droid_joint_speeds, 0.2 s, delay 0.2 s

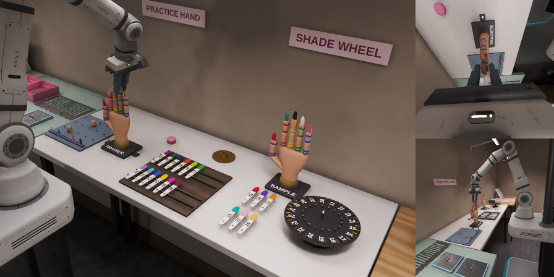R joints 1 12 113 19 56 -102, 504 54 1046, 1 27 -96, -100 0 -1, 21. Torso joints 490. Base. Camera -358 -896 1558, 72 49 -49, 58 -82 4

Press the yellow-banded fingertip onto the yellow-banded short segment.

[0.00, -0.07, -0.08, -0.03, 0.14, 0.06, 0.76, 0.001, 0.000, 0.000, 0.00]
